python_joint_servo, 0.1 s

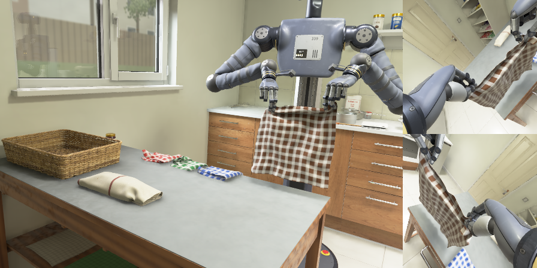R joints 24 42 -60 141 3 -82 56, 395 -88 318, 20 6 -98, 94 28 20, 0, tips 21 49 121, 22 59 126, 7 49 123, -11 43 56, -22 42 51. L joints 7 33 -20 137 29 -76 13, 435 137 347, 18 -10 -98, -85 49 -21, 0, tips 20 -51 121, 28 -56 126, 5 -39 118, -11 -43 56, -22 -42 51. Torso joints 931. Base. Camera 1665 169 463, -89 -40 -21, -42 91 4
right.servo_j([0.420, 0.728, -1.043, 2.458, 0.044, -1.437, 0.984])
right.gripper.move(0.000)
right.move_thumb(0.021, 0.049, 0.121)
right.move_index(0.022, 0.059, 0.126)
right.move_middle(0.007, 0.049, 0.123)
right.move_ring(-0.011, 0.043, 0.056)
right.move_little(-0.022, 0.042, 0.051)
left.servo_j([0.116, 0.583, -0.343, 2.395, 0.510, -1.334, 0.235])
left.gripper.move(0.000)
left.move_thumb(0.020, -0.051, 0.121)
left.move_index(0.028, -0.056, 0.126)
left.move_middle(0.005, -0.039, 0.118)
left.move_ring(-0.011, -0.043, 0.056)
left.move_little(-0.022, -0.042, 0.051)
torso.move(0.931)
base.move(0.000, 0.000, 0.000)

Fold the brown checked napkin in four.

right.servo_j([0.430, 0.727, -1.037, 2.437, 0.066, -1.426, 0.976])
right.move_thumb(0.020, 0.075, 0.105)
right.move_index(0.020, 0.036, 0.116)
right.move_middle(0.005, 0.039, 0.116)
right.move_ring(-0.010, 0.043, 0.056)
right.move_little(-0.021, 0.041, 0.052)
left.servo_j([0.132, 0.577, -0.349, 2.370, 0.514, -1.331, 0.227])
left.move_thumb(0.020, -0.075, 0.105)
left.move_index(0.019, -0.035, 0.117)
left.move_middle(0.005, -0.038, 0.115)
left.move_ring(-0.010, -0.042, 0.057)
left.move_little(-0.022, -0.041, 0.051)
base.move(-0.043, 0.000, 0.000)
